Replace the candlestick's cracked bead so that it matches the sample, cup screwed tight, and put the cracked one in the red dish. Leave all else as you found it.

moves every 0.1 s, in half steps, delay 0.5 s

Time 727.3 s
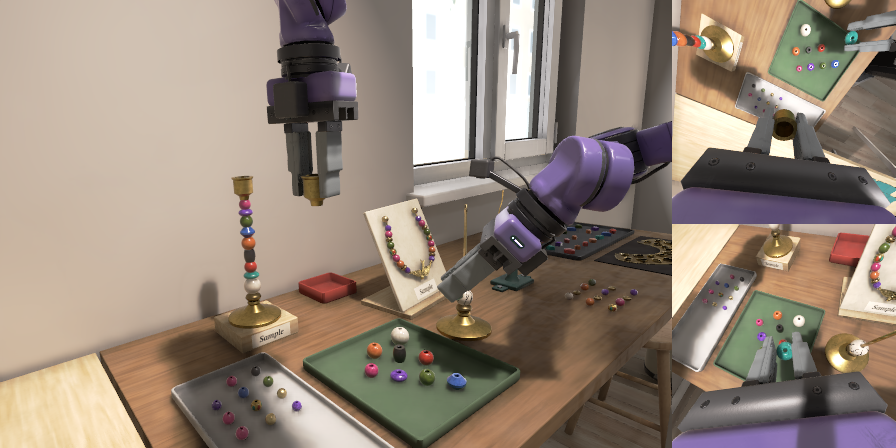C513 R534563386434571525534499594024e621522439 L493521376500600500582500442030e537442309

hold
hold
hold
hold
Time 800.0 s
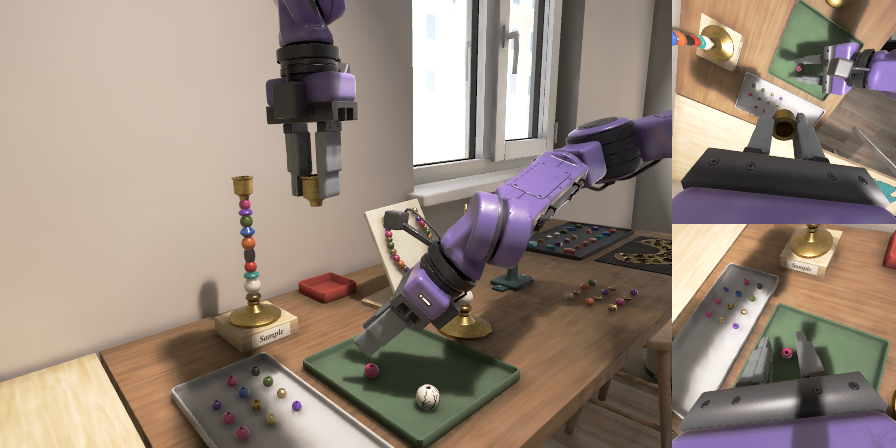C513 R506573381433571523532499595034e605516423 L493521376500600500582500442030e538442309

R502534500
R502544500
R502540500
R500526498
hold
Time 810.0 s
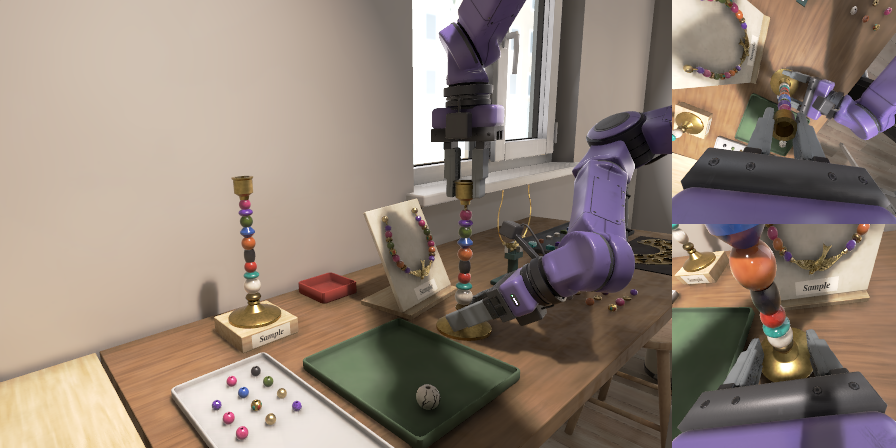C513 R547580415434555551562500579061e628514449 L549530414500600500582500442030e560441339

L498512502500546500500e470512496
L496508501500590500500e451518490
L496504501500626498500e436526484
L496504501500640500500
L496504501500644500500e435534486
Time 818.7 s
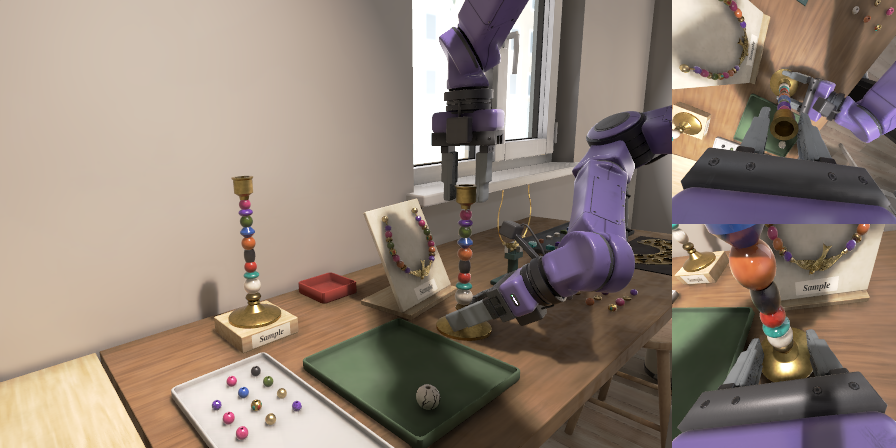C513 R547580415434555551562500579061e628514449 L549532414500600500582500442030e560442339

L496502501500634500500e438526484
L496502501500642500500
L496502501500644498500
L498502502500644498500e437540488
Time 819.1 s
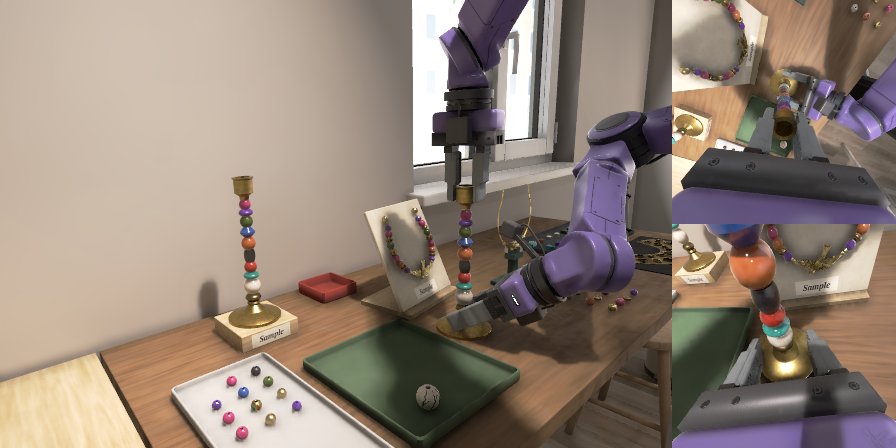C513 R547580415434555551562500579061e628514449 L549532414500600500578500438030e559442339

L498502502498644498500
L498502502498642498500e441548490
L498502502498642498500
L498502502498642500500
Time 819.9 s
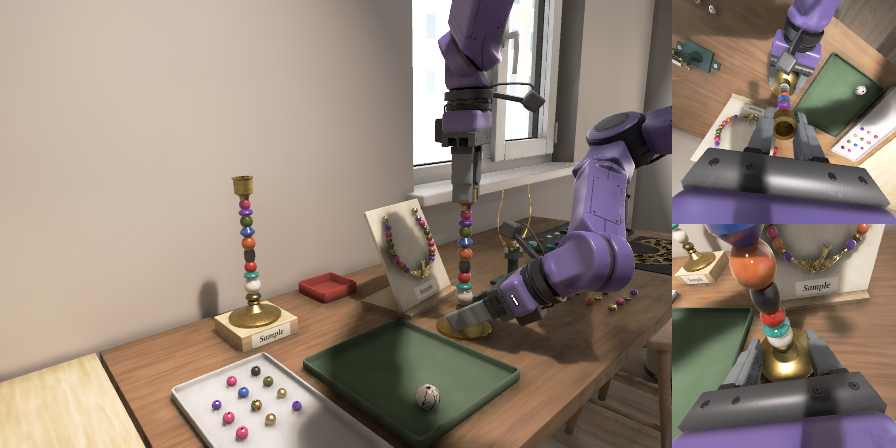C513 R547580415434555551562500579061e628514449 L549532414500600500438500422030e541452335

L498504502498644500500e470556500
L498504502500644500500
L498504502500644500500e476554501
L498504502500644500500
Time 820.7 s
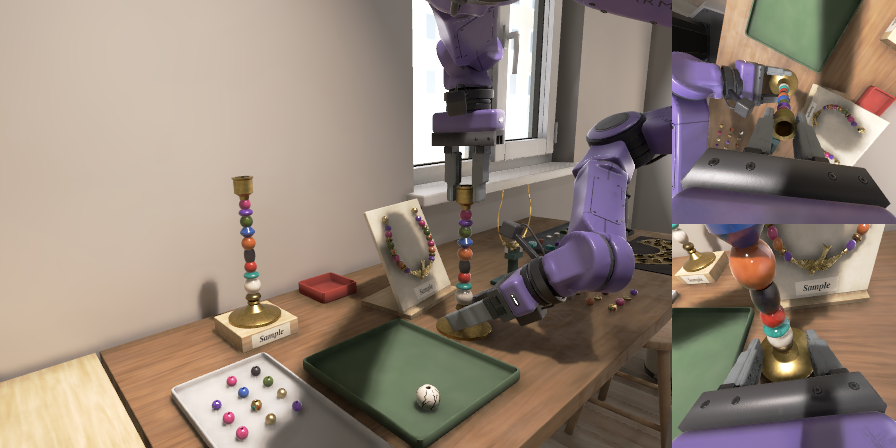C513 R547580415434555551562500579061e628514449 L549532414500600500434500575030e527470334

L498504502500644500500
L498504502498644500500e495554507
L498504502498644500500
L498504502498644500500e500558512
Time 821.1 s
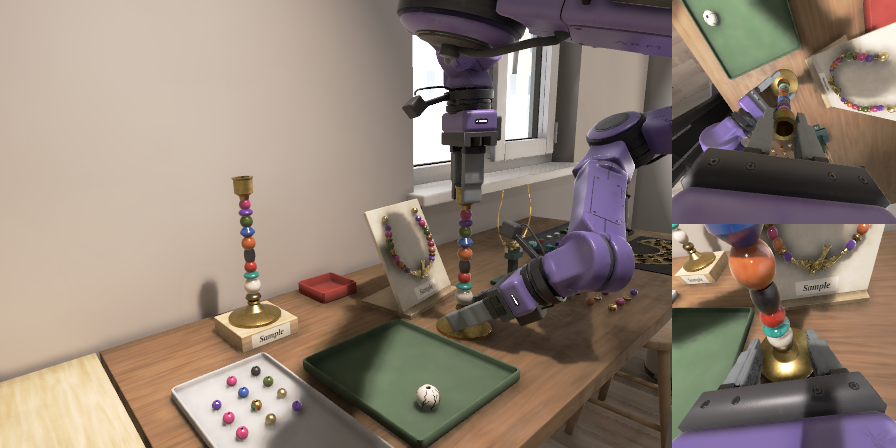C513 R547580415434555551562500579061e628514449 L549532414500600500500500600030e525477334

L498504502500644500500
L498504502500644500500e502554512
L498504502500644500500
L498504502498644500500e509554511
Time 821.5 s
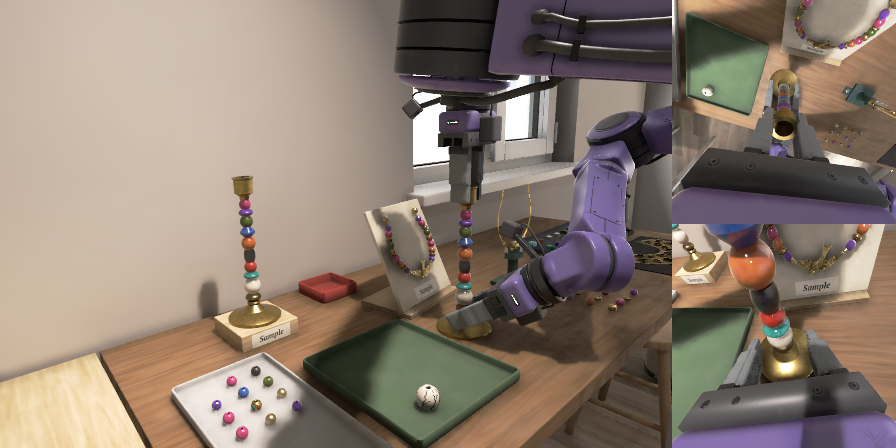C513 R547580415434555551562500579061e628514449 L549532414500600500574500568030e523485335

L498504502498644500500
L498504502500620500500
L498504502500576500500
hold
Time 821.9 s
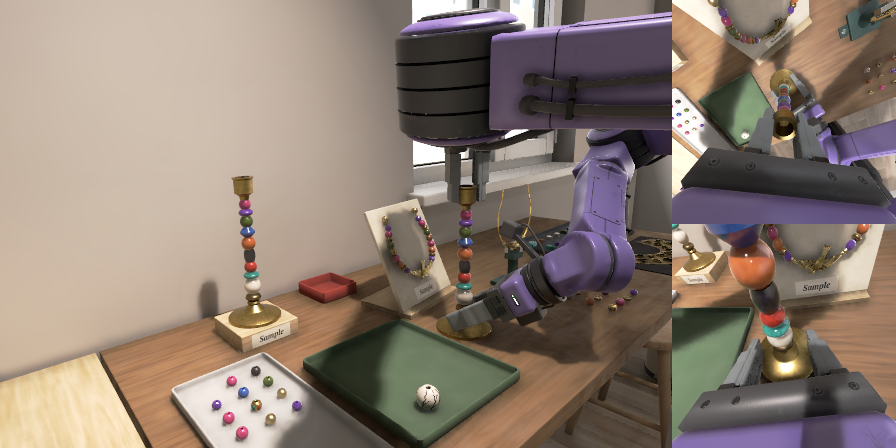C513 R547580415434555551562500579061e628515449 L549532414500600500598500482030e523496337

hold
hold
hold
L498504502500500500515
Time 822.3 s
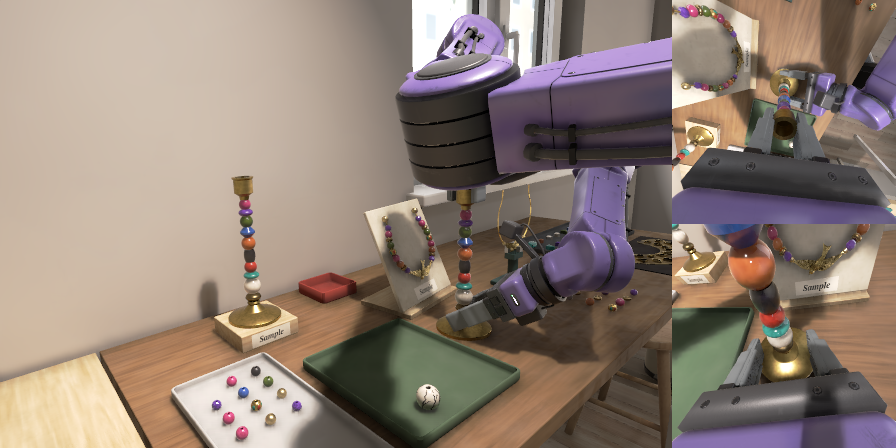C513 R547580415434555551562500579061e628514449 L549532414500600500566500425030e524502338

hold
hold
hold
L497502504500474498500e500494502
L497502504500430498500
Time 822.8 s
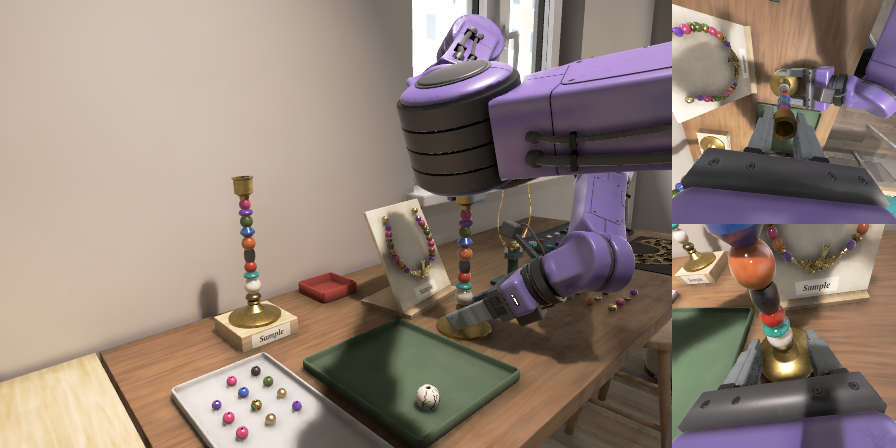C513 R547580415434555551562500579061e628514449 L549532414500600500560500420030e525504338

L498500502498388500500e493464493
L498500502498366500500
L498500502500358500500
L498502502500358500500e493448489
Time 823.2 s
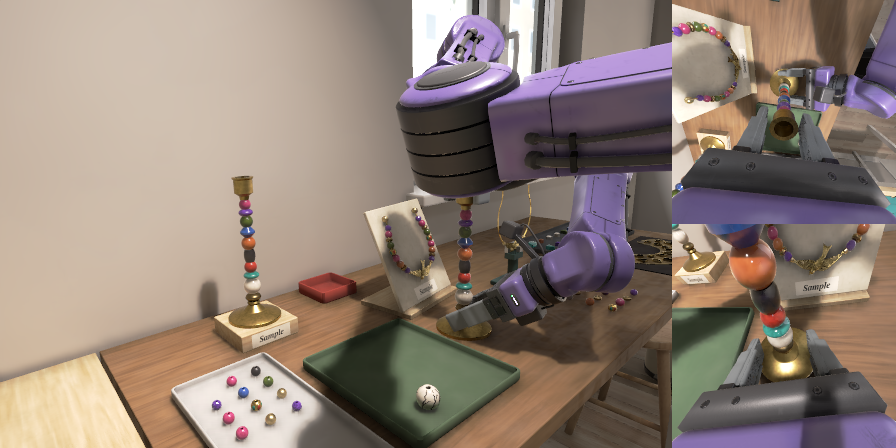C513 R547580415434555551562500579061e628514449 L549532414500600500560501420045e525504338

L496502501500356500500
L498502502500356500500e499452492
L496500503500356500500
L497500504500356500500e503452492
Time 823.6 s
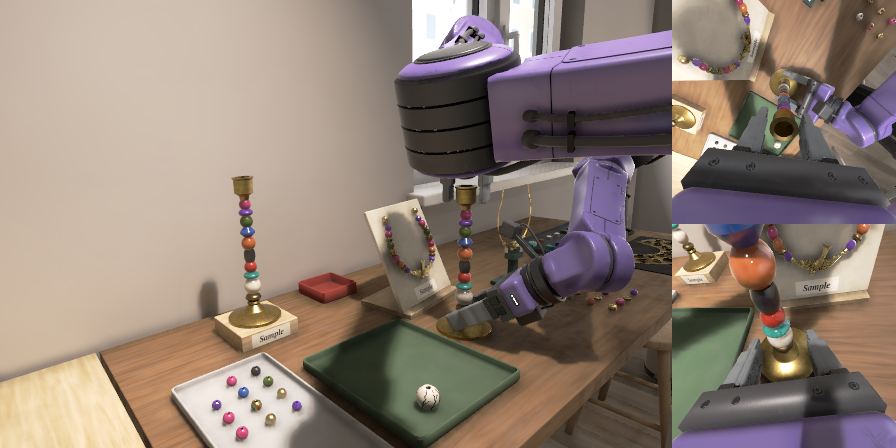C513 R547580415434555551562500579061e628514448 L549532414500600500595500468045e523497337

L496500503500356500500
L498502502500356498500e507450493
L496502501500358500500
L496502501500358500500e511450493
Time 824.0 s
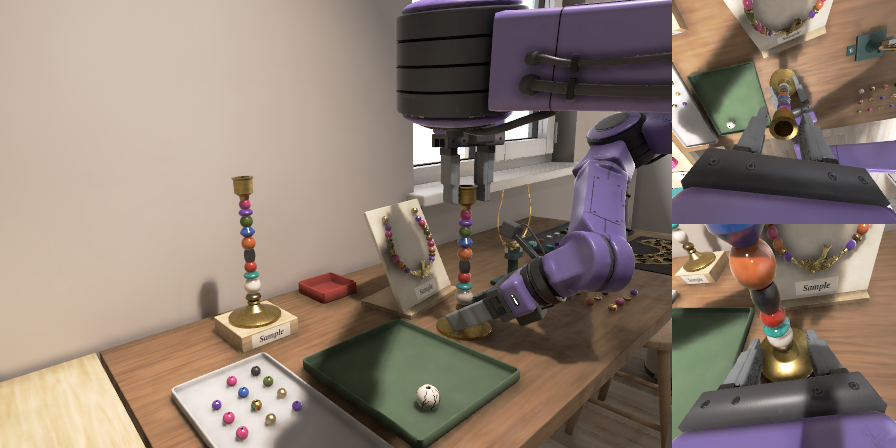C513 R547580415434555551562500579061e628514449 L549532414500600500588500548045e523488335

L496502501500358500500
L497502504500356500500e516452498
L498502502500356500500
L497500504500356498500e522452499
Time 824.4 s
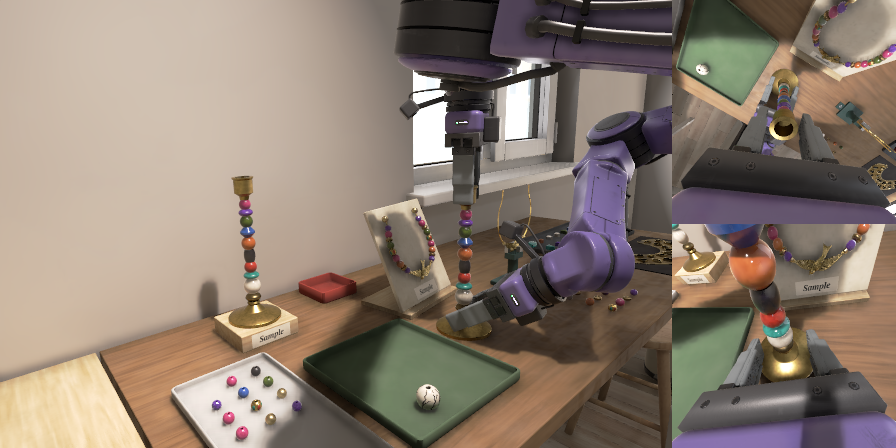C513 R547580415434555551562500579061e628514449 L549532414500600500534500594045e524481335

L498500502500356498500
L498500502500356498500e528452500
L496502501498356500500
L497502504498356500500e534454504
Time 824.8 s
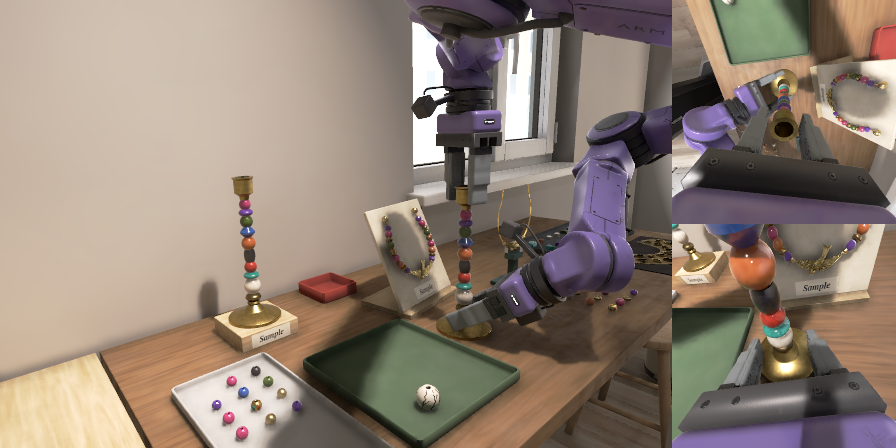C513 R547580415434555551562500579061e628514449 L549532414500600500455500589045e526473334

L496502503500356500500
L497500504500358500500
L496500501500358500500e544452506
L498500502500358500500
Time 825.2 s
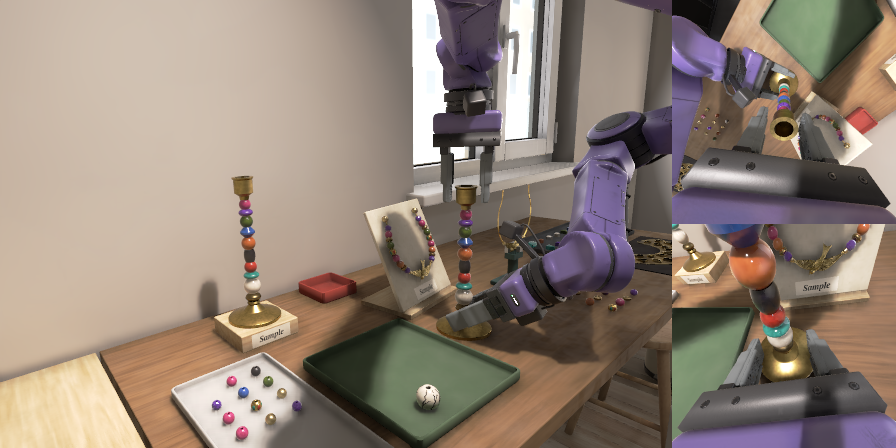C513 R547580415434555551562500579061e628514449 L549532414500600500404500527045e530464333

L498502502500356500500e547460508
L498502502500356500500
L496502503500356500500
L496502503500356500500e559468512
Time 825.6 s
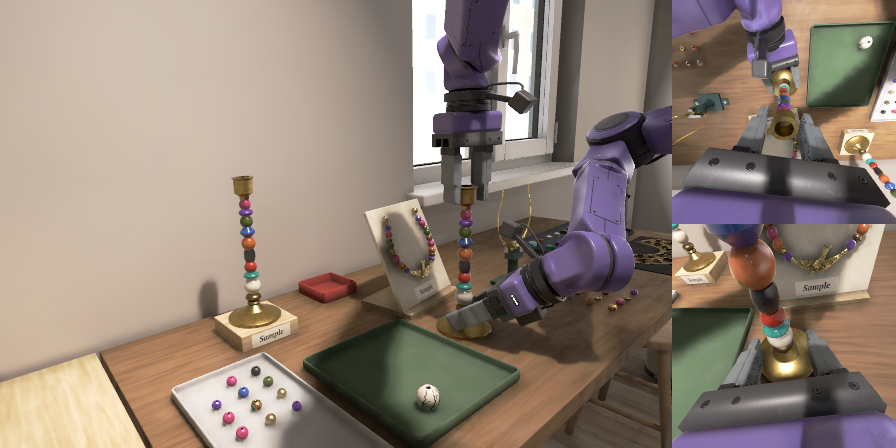C513 R547580415434555551562500579061e628514449 L549532414500600500415500448045e536456334

L496502503500358500500
L498500502500358500500
L496500501500382500500
L498500502500424500500
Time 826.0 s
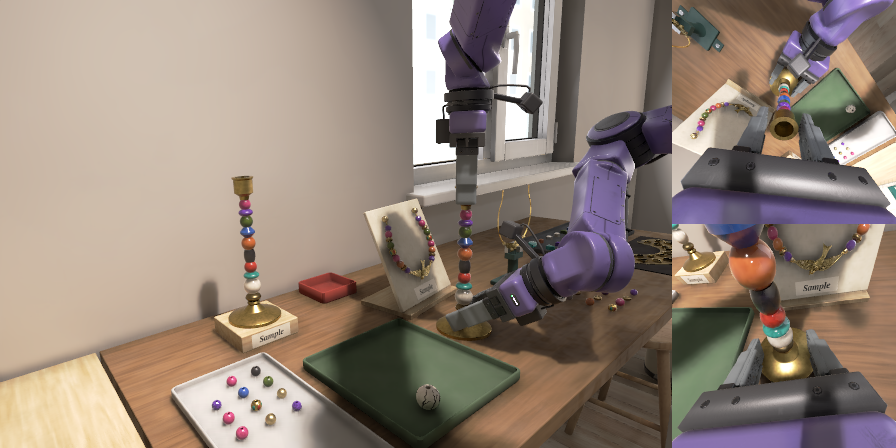C513 R547580415434555551562500579061e628514448 L549532414500600500480500402045e545449336

hold
hold
hold
hold
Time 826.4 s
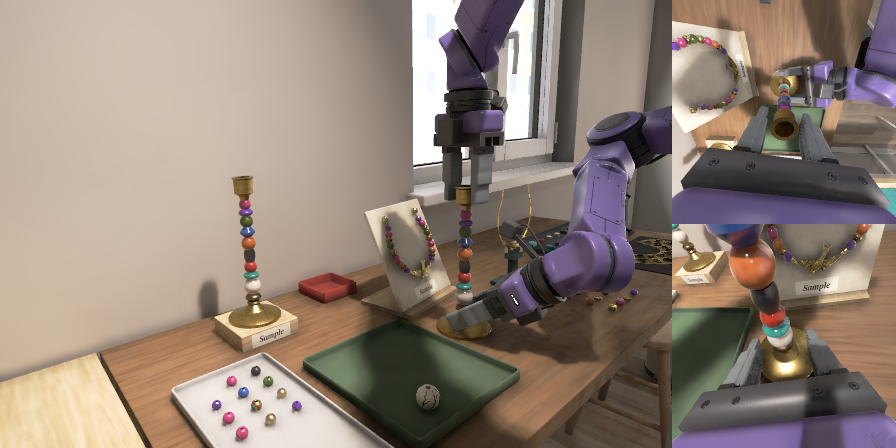C513 R547580415434555551562500579061e628514449 L549532414500600500566500425045e558442339

L496502501500502500460
L498502502500500500460
L496502503500500500470
Le490502497
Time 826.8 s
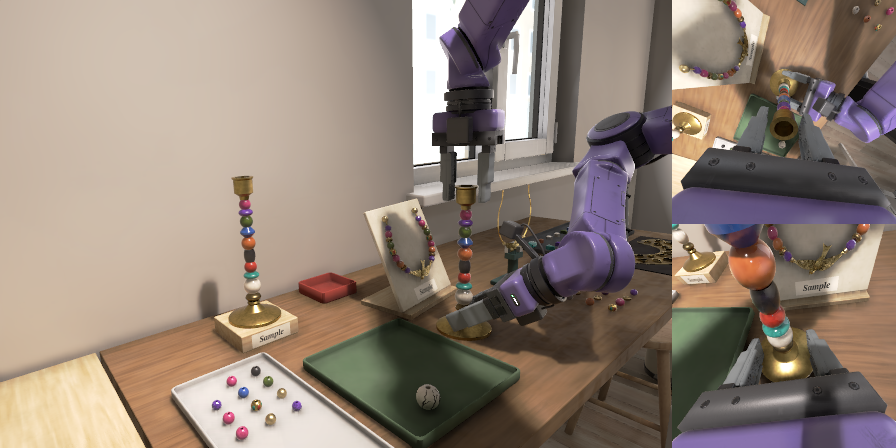C513 R547580415434555551562500579061e628514449 L549532414500600500582500443045e560442339

L496502501500526498500
L498504502500568498500
L498504502500610498500
L498504502500634500500e439526486
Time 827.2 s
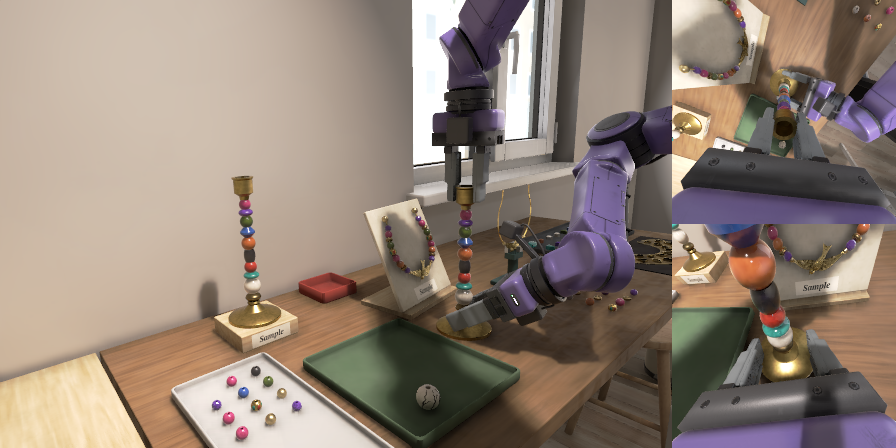C513 R547580415434555551562500579061e628514449 L549532414500600500582500442030e560442339

L496504501500642498500
L496504501500644498500
L498504502498644498500e437540488
L498504502498644498500
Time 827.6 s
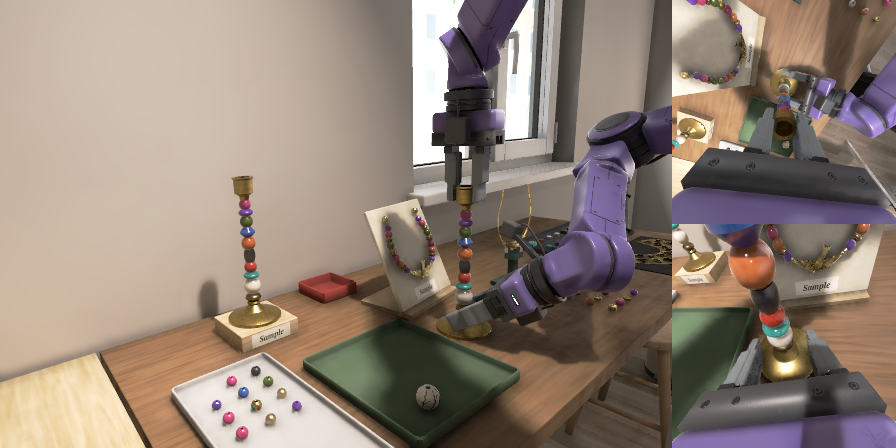C513 R547580415434555551562500579061e628514449 L549532414500600500574500433030e557442339

L498504502498644498500e441548490
L498504502498644498500
L498504502498642500500e450552494
L498504502498642500500
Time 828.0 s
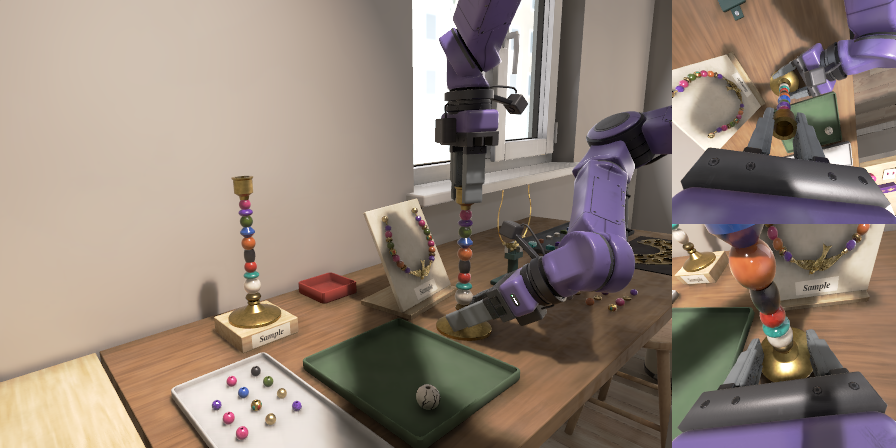C513 R547580415434555551562500579061e628514449 L549532414499600500505500400030e548447336

L498504502498642500500
L497504504498644500500e464554499
L498504502498644500500
L498504502500644500500
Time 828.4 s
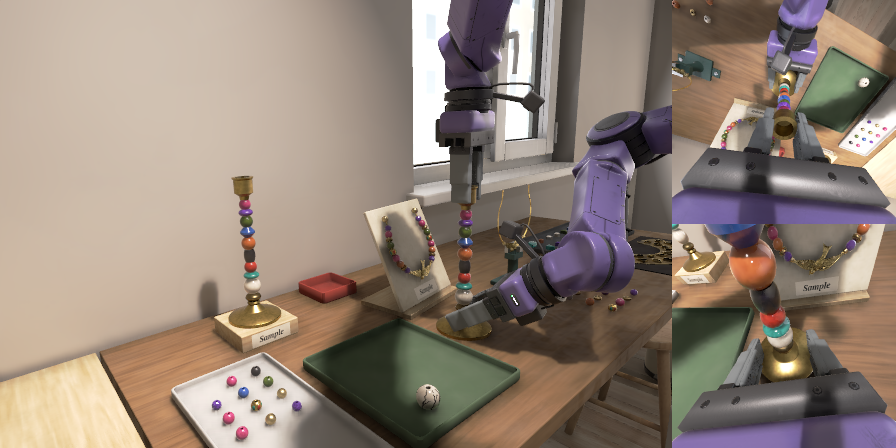C513 R547580415434555551562500579061e628514449 L549532414500600500423500436030e537455334

L498504502500644498500e472556500
L498504502500644500500
L498504502498644500500e477560503
L498504502498644500500
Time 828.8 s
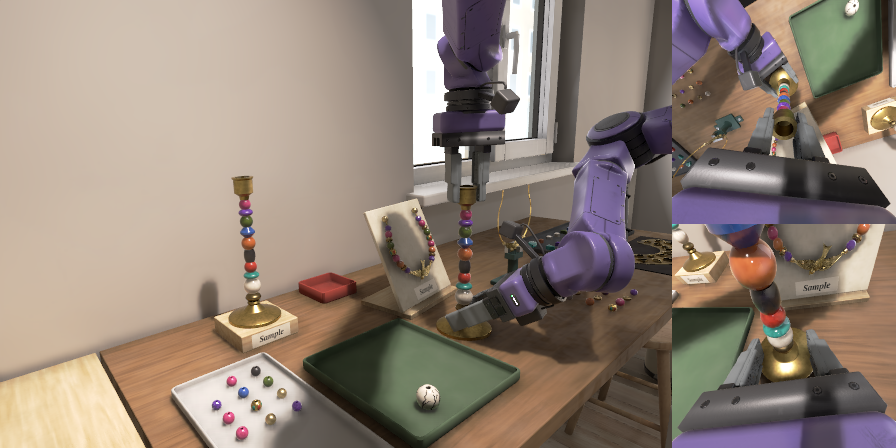C513 R547580415434555551562500579061e628514449 L549532414500600500400500503030e532461334

L498504502498644500500
L498504502498644498500e487554506
L498504502498644498500
L498504502498644500500e491558507
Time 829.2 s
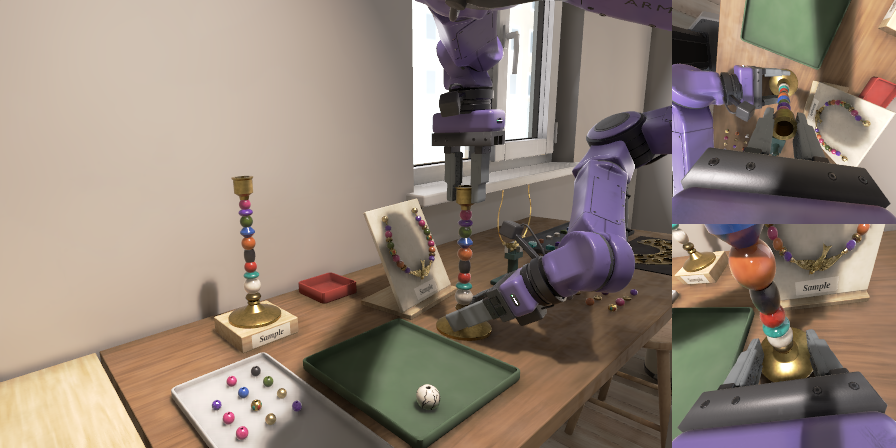C513 R547580415434555551562500579061e628514449 L549532414500600500434499575030e527470334

L498504502500644500500
L498504502500644500500e495558507
L498504502500644500500
L498504502500644500500e501558510
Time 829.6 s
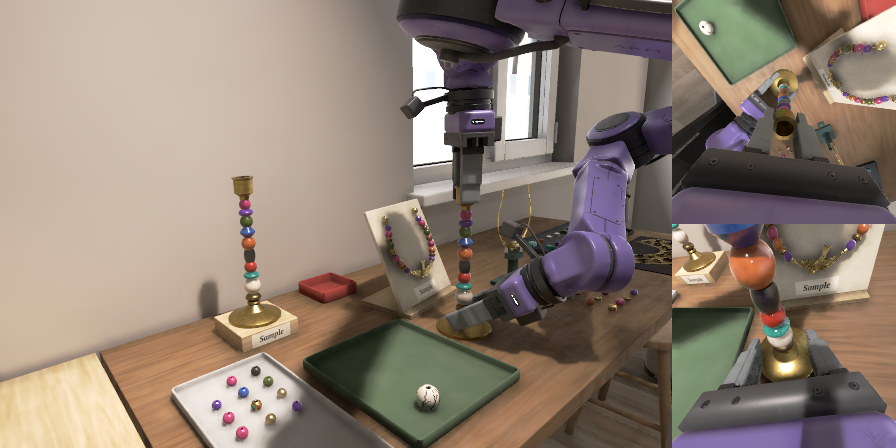C513 R547580415434555551562500579061e628514449 L549532414499600500511500599030e524479334

L498504502500644500500
L498504502500644500500e507558511
L498504502500644500500
L498504502500644500500e512558514
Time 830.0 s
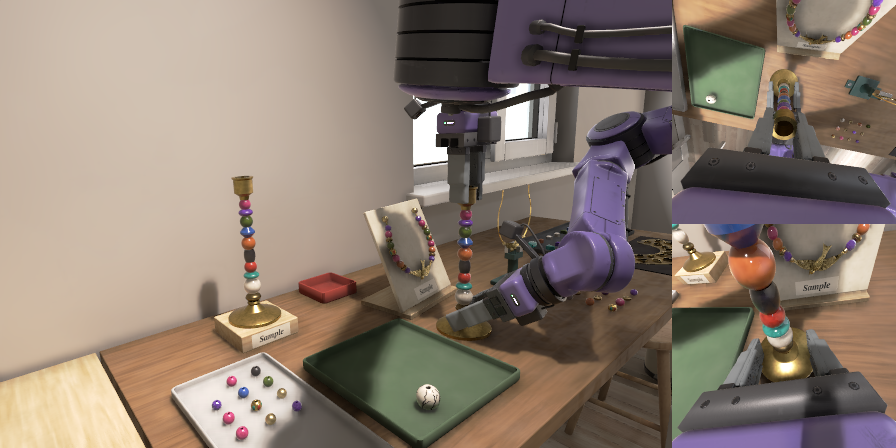C513 R547580415434555551562500579061e628514448 L549532414500600500586500551030e523490336

L498504502500618500500
L498504502500576500500
hold
hold
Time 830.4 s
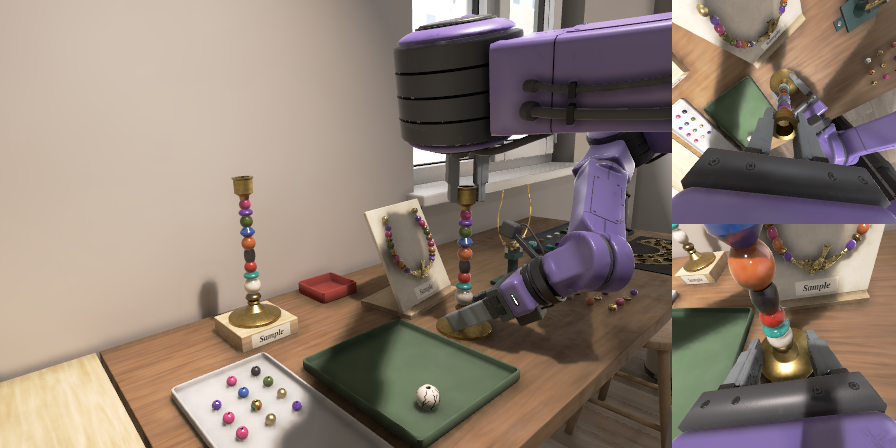C513 R547580415434555551562500579061e628514448 L549532414500600500598500481030e523497337

hold
hold
L498504502500498500515
hold
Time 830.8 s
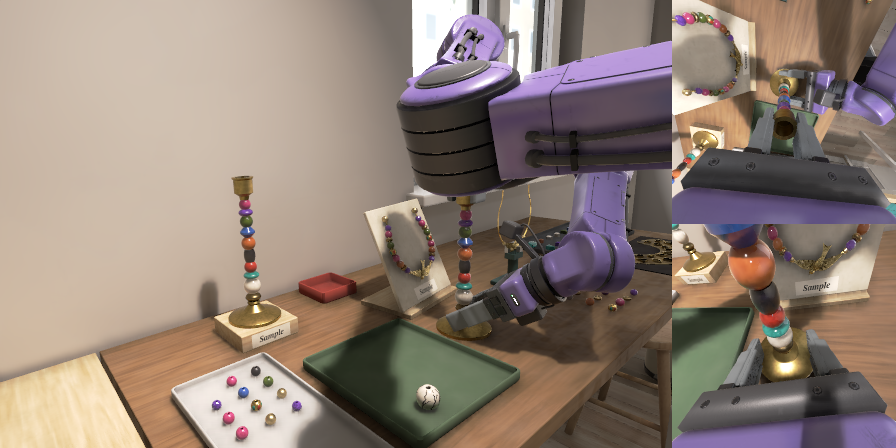C513 R547580415434555551562500579061e628514448 L549532414500600500563500423030e525504339

hold
hold
L497502504500476498500
L497502504500434498500
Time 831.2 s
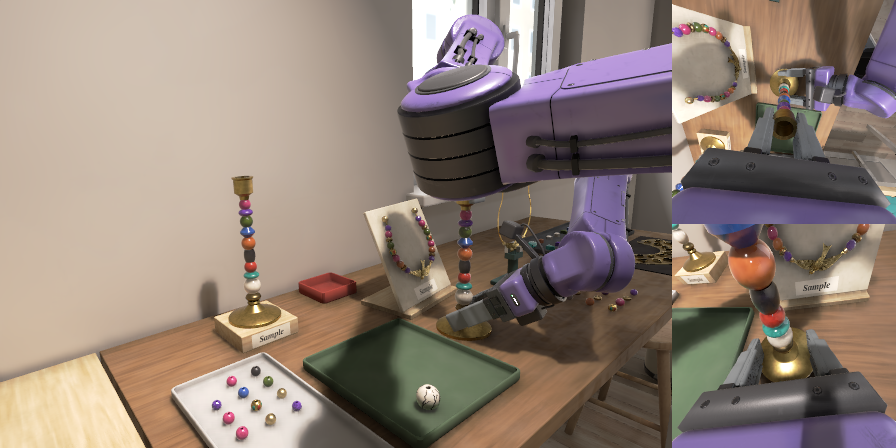C513 R547580415434555551562500579061e628514449 L549532414500600500559500420030e525505339

L496502501498394500500e491464491
L498502502498372500500
L498502502500364500500
L497500504500364500500e493448489
L496500501500362500500
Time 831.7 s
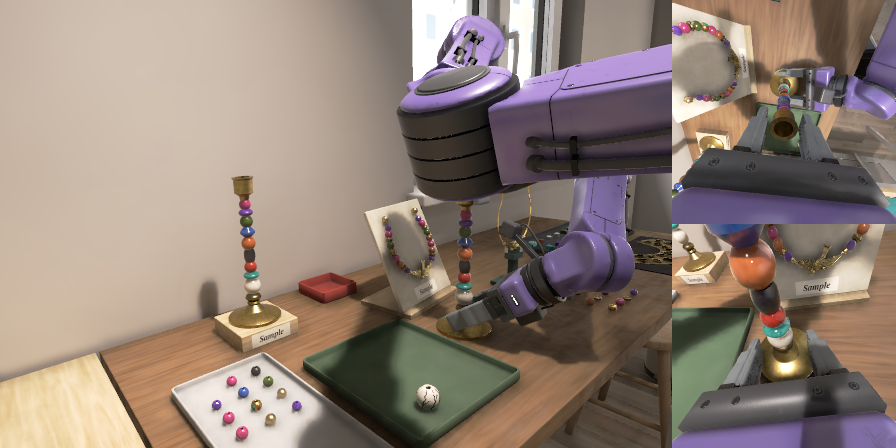C513 R547580415434555551562500579061e628514448 L549532414500600500562501421045e525505339

L498500502500362500500e499450492
L498500502500362500500
L497502504500362500500e501454490
L496502503500362498500
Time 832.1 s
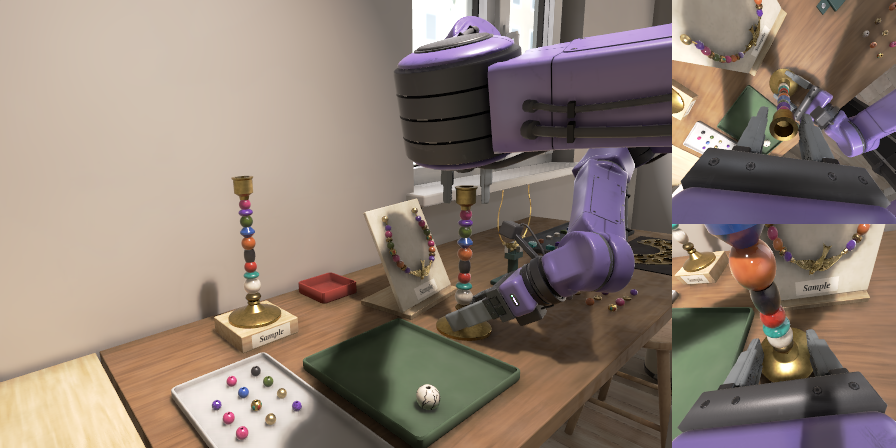C513 R547580415434555551562500579061e628514448 L549532414500600500597500475045e523497337

L496502501500362498500e505456495
L496502501500362500500
L498502502500364500500e511452495
L498500502500364500500
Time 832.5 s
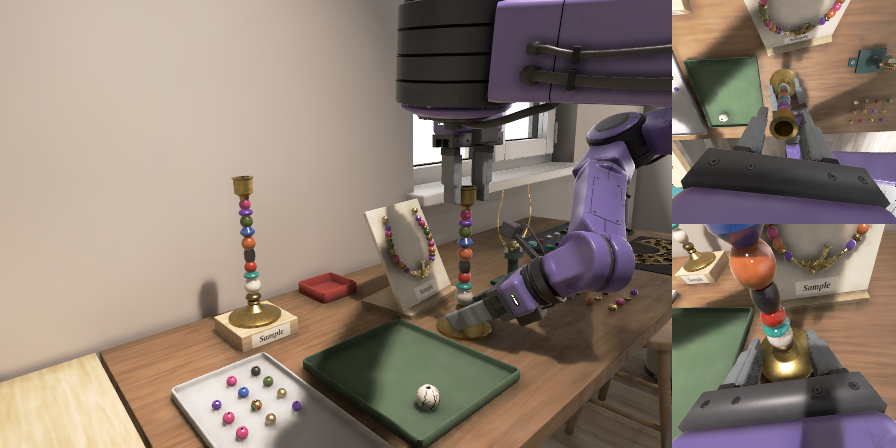C513 R547580415434555551562500579061e628515449 L549532414500600500586500551045e523489336

L498500502500362500500e515452496
L497500504500362500500
L497502504498362498500e520454501
L497502504500362498500
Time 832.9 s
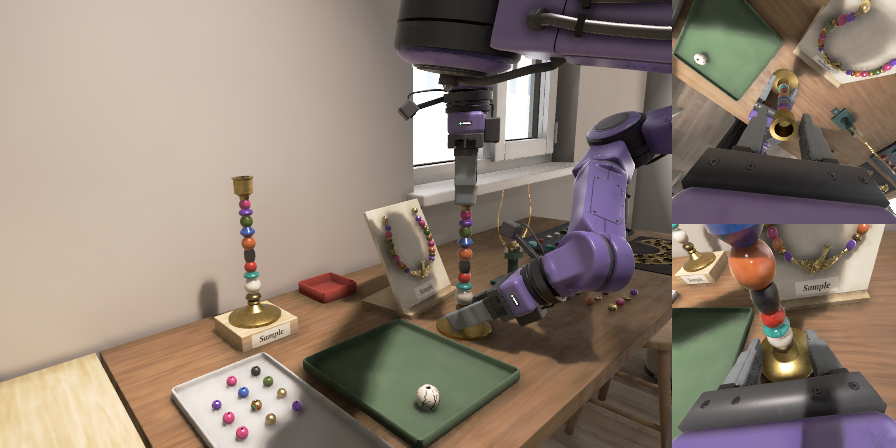C513 R547580415434555551562500579061e628514449 L549532414500600500524500597045e524481334

L496502501500362498500e524452499
L496502501500362500500
L498502502498364500500e530454502
L497500504498362500500
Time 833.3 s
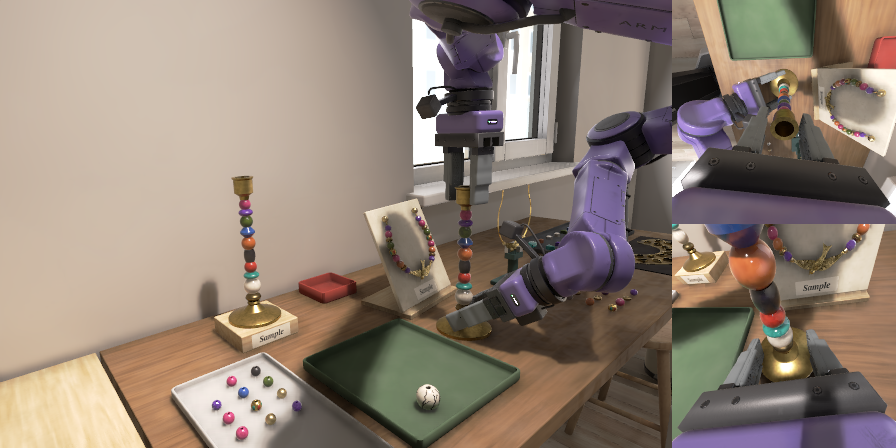C513 R547580415434555551562500579061e628514449 L549532414499600500448499585045e526472334

L497500504500362500500e534458504
L496500503500362500500
L496502501500364500500
L496502501500364500500e546458506
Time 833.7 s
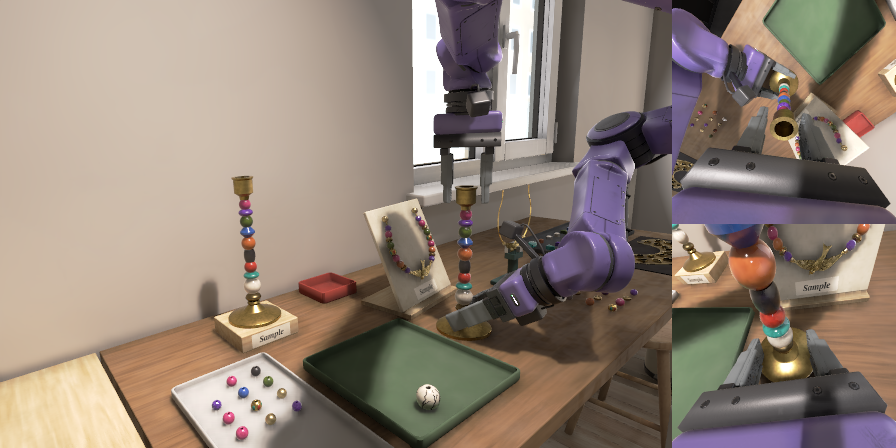C513 R547580415434555551562500579061e628514449 L549532414500600500403500523045e530464334

L498502502500362500500
L498502502500362498500
L498500502500362498500e553464509
L496500501500386500500
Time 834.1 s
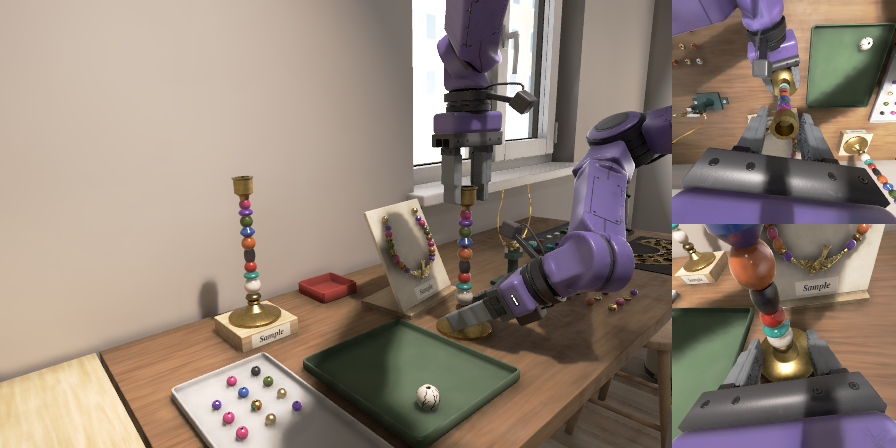C513 R547580415434555551562500579061e628514449 L549532414500600500415500447045e536456334

L496500501500428500500
L496502503
hold
hold
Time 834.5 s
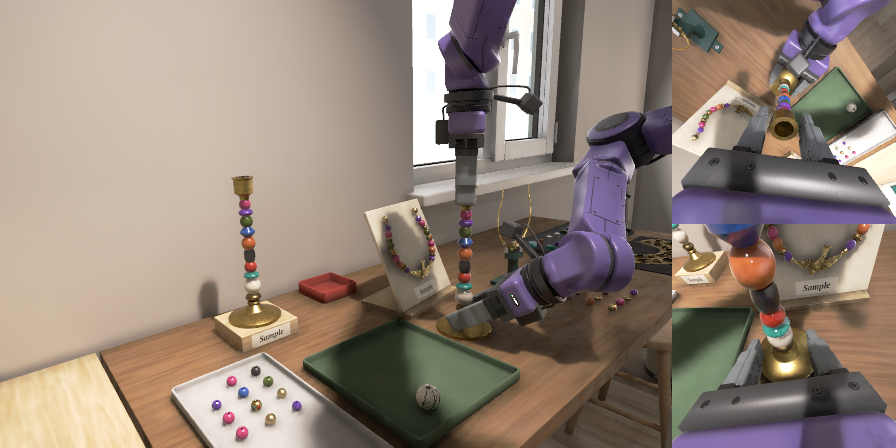C513 R547580415434555551562500579061e628514449 L549532414500600500478500402045e545449336

hold
hold
hold
L500502502
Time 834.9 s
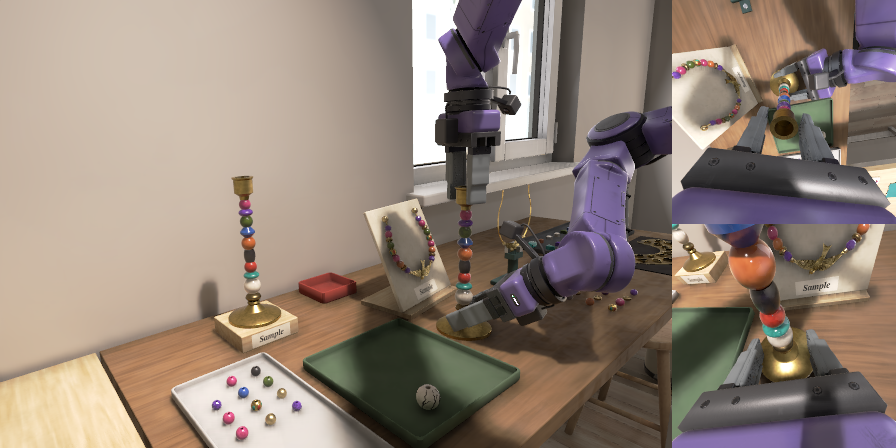C513 R547580415434555551562500579061e628515449 L549532414500600500529500404045e551445337

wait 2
L498502502500500500460
L498502502500500500460
L498502502500500500469
hold
L498502502500524500500
L498504502500568500500e467518494
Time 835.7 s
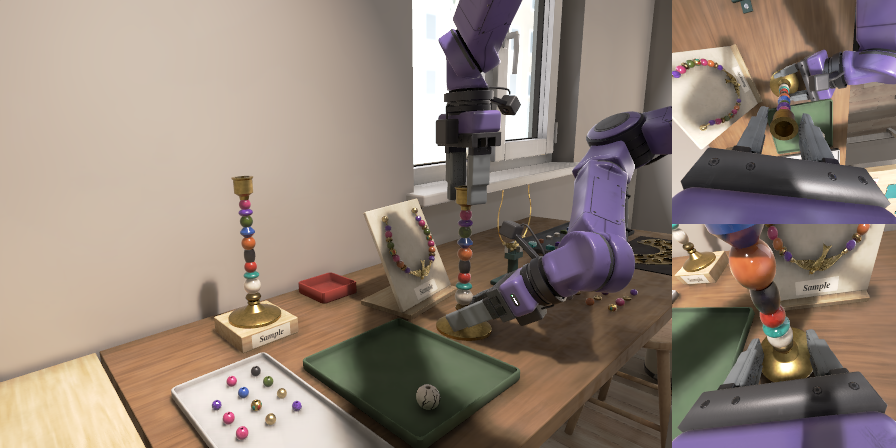C513 R547580415434555551562500579061e628514449 L549532414500600500529500404044e551445337

L498504502500608500500
L498504502500632500500
L498504502500640500500e443542491
L497504504498642500500
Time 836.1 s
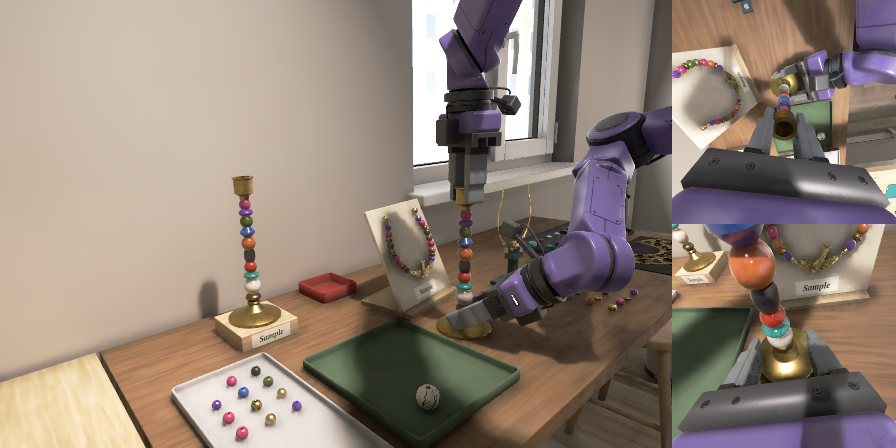C513 R547580415434555551562500579061e628514449 L549532414500600500527500404030e551445337

L497504504498642500500e446552493
L497504504498640498500
L497504504498640498500
L497504504498642498500e460552497
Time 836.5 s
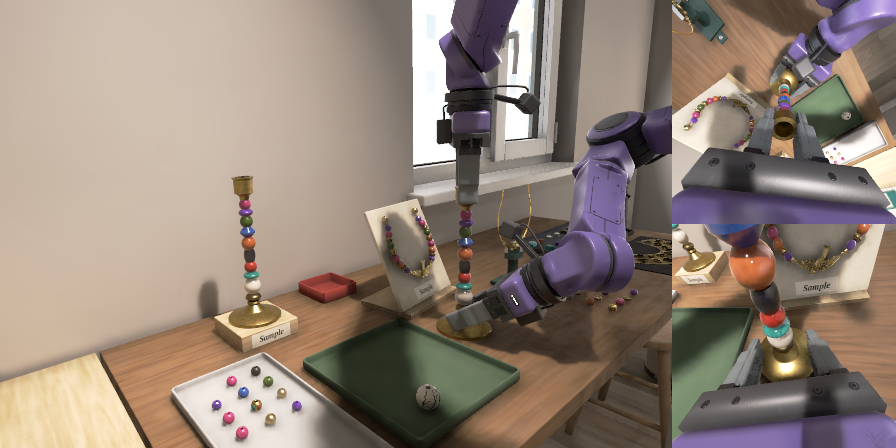C513 R547580415434555551562500579061e628514449 L549532414500600500471500404030e545448336

L497504504498642500500
L497504504500642500500e464556499
L499504504500642500500
L499504504500642500500e471558502
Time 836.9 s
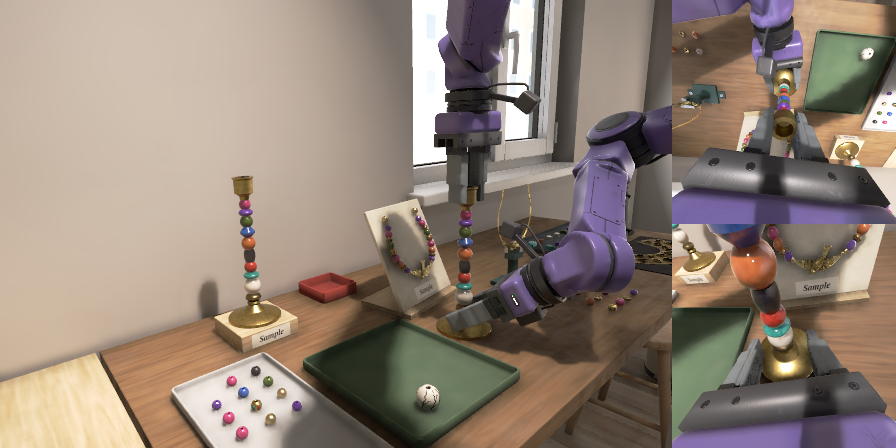C513 R547580415434555552562500579061e628514449 L549532414500600500407500464030e535458334

L499504504500642500500
L499504504500642500500e478556501
L500504502500642500500
L500504502500640500500e483556504
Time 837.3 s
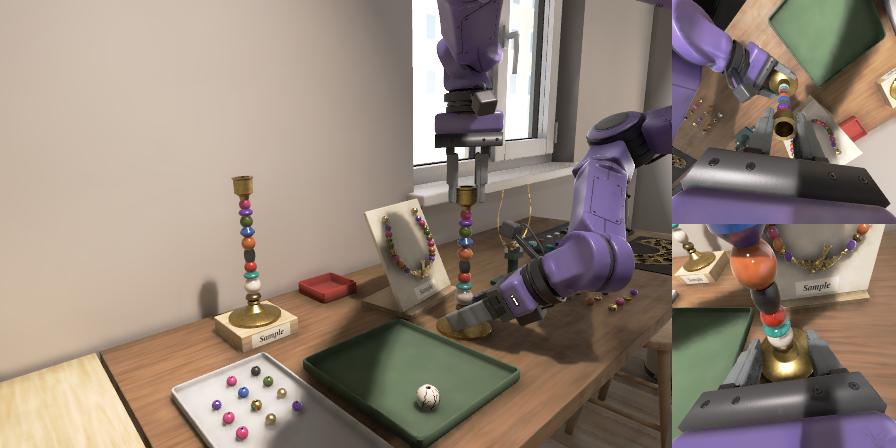C513 R547580415434555552562500579061e628514449 L549532414500600500406500534030e530464334

L500504502500640498500
L500504502500642498500e489558509
L500504502500642498500
L500504502498642500500e493554505
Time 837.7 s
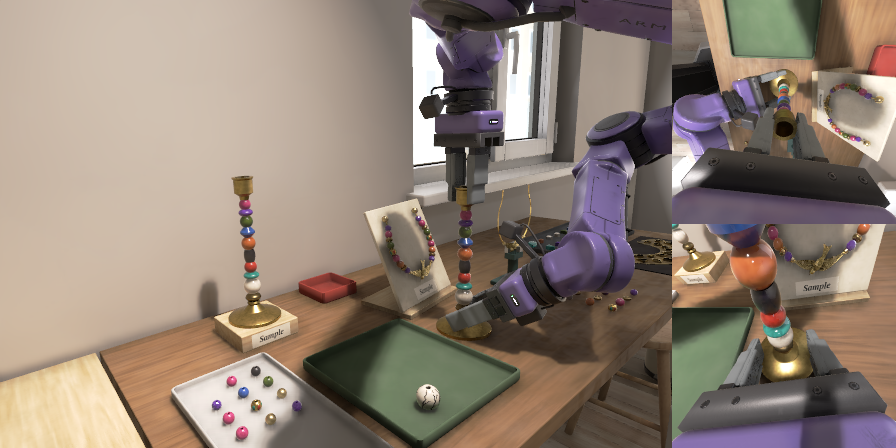C513 R547580415434555552562500579061e628514449 L549532414500600500460500592030e526473334

L500504502498642500500
L500504502498642500500e500558512
L500504502498642500500
L500504502500642500500
